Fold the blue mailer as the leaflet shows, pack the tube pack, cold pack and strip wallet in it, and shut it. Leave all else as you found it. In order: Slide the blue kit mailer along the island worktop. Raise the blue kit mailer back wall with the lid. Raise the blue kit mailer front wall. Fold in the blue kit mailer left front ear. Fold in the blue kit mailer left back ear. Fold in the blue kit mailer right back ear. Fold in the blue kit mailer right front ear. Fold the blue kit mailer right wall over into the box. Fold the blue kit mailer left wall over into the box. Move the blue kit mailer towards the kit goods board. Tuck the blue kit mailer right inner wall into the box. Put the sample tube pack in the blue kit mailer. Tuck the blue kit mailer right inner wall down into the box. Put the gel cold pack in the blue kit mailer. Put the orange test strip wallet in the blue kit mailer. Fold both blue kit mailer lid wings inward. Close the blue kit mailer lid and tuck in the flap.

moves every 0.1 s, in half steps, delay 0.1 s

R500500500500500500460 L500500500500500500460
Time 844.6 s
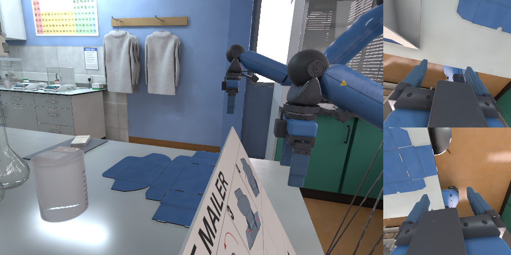C516 R545553488500600500523500597094e622514475 L557566366500600500523500597094e634531361

R508494500500500504460 L500492504500500504460
R518486497502500512460 L498482512502500510460
R530478495505500520500 L497468522505500518500
R542472495507500526460 L497456532507500526460
R548468494507500530460 L495448536507500532460
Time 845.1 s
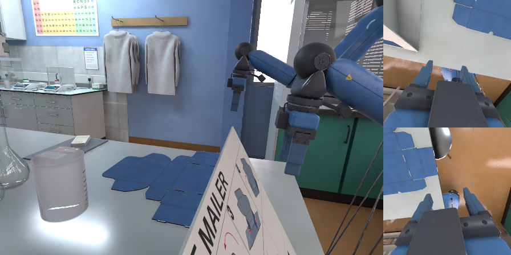C516 R549550487489599503523500597070e628518473 L557561370490599503523500597062e636532362

R548466494507500532460 L495446536507500532460
R548466494507500532460 L493448536507500532460
R546466494507500530466 L491448538507500532500
R546468494507500530500 L493448538507500532500
R546468494507500532500 L493448536507500532500
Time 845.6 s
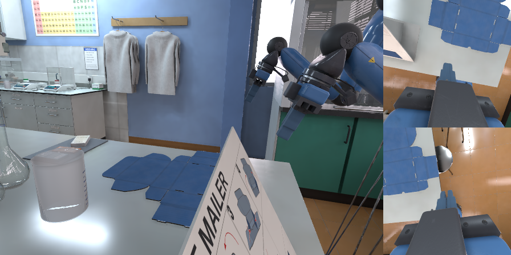C516 R564540485458590510523500597000e655530469 L555545381458590510523500597000e647533361

R546466494507500532500 L493448536507500532500
R546466492507500530500 L493448538507502530500
R540472495505500526500 L495454532507502526500
R528482497503500520500 L497466522507500520500
R514490498502500512500 L496480514504500514500
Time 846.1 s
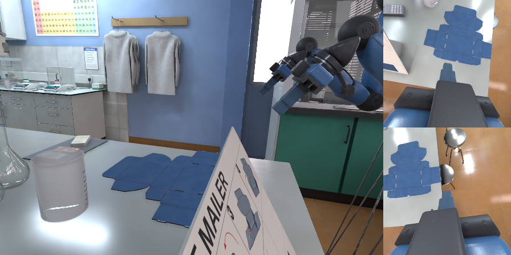C516 R575532483436575515523500597000e678533465 L554532390437576515523500597000e653533360

hold
hold
hold
hold
B498503499
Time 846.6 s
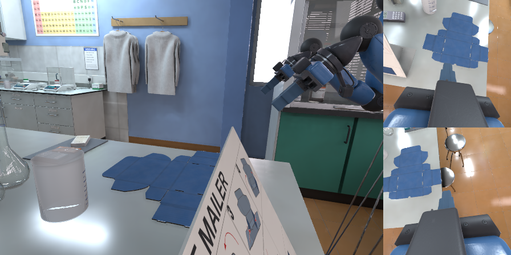C516 R575531483435574516523500597000e679533465 L553531391435574516524500597000e654533360

B492510497
B484519494
L504498492500500500500 B478526492
B475529492
B476529492
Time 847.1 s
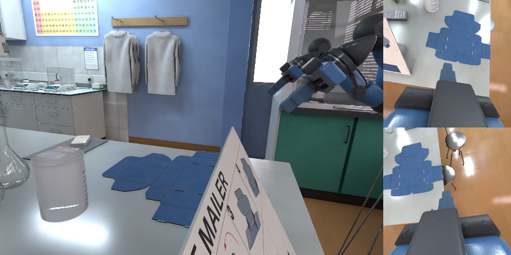C516 R583531473435574517525500597000e687533453 L559531381435574517526500597000e659533348

B480525493
B486517495
hold
hold
hold
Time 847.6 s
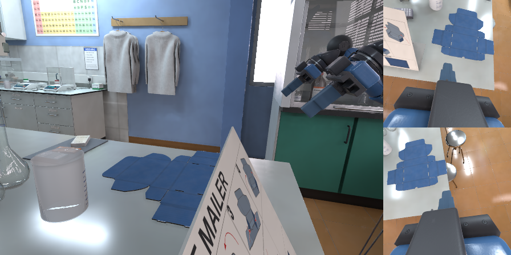C516 R589531464435574518527500596000e692533443 L564531373435574519527499596000e663533339

hold
hold
hold
hold
hold
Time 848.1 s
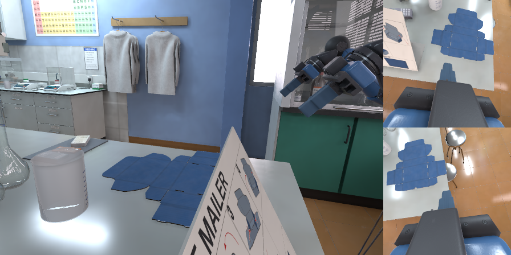C516 R589531465435574518527500596000e691533444 L563531374435574518527500596000e662533340

hold
hold
R500504500 L500504500
R502514498e500516500 L502514498e500516500
R502526498e498532500 L502528498e498532500
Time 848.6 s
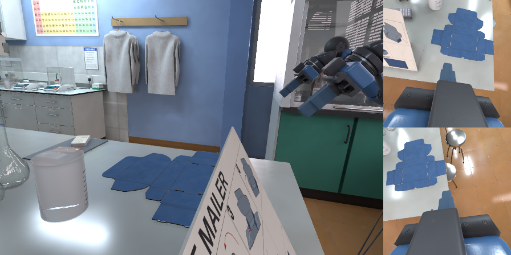C516 R589532466435574518527500596000e692533444 L563532375436574518527500596000e662533339

R500538500e498540500 L500538500e498540500
R498546500e504540500 L498546500e504540498
R500552502e508540500 L500552500e508540498
R500546500e504540500 L500546500e504540498
R500540500e500540500 L500540500e500540500
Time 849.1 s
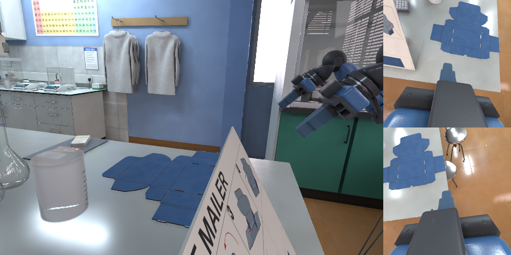C516 R589544466435574518527500596000e693543444 L563544374436574518527500596000e663543339

R500538498e500540500 L500538500e500540500
R500538500e498540500 L500536500e498540500
R500538500e500540500 L500538500e498540500
R500540500e500540500 L500540500e500540500
R500540500e500540500 L500540500e500540500
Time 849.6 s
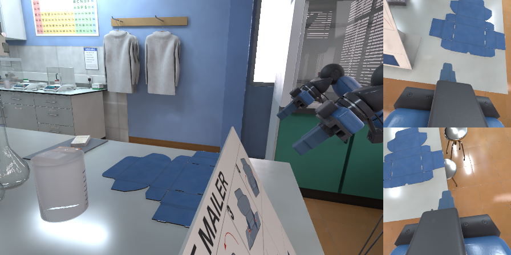C516 R589556466435574518527500596000e693556444 L563556374436574518527500596000e663556339

R502540500e500540500 L502540500e500540500
R500538500e498540500 L500538500e498540500
R500538500e498540500 L500538500e498540500
R500538500e498540500 L500538500e498540500
R500538500e500540500 L500538500e500540500
